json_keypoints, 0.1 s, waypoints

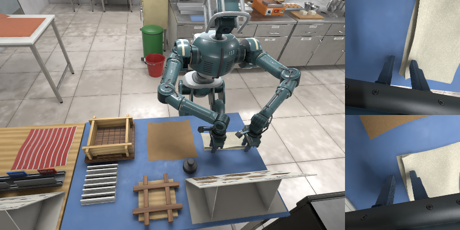R 528 -102 22, 0 -1 -100, -100 8 0, 30. L 539 78 20, 0 0 -100, -100 8 0, 31. Base. Camera 1058 -423 862, -68 12 -72, 13 99 4
{"right": {"points": [528.3, -100.8, 142.3, 553.4, -104.0, 22.3, 503.4, -100.1, 22.3]}, "left": {"points": [539.2, 78.5, 140.5, 513.6, 80.5, 20.6, 563.9, 76.5, 20.4]}, "base": [0.0, 0.0, 0.000]}

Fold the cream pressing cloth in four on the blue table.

{"right": {"points": [549.1, -102.5, 154.0, 572.4, -105.3, 33.7, 522.4, -101.3, 34.3]}, "left": {"points": [557.6, 76.5, 155.3, 532.4, 78.7, 35.3, 582.8, 74.7, 35.3]}, "base": [-0.1, 0.4, 0.000]}
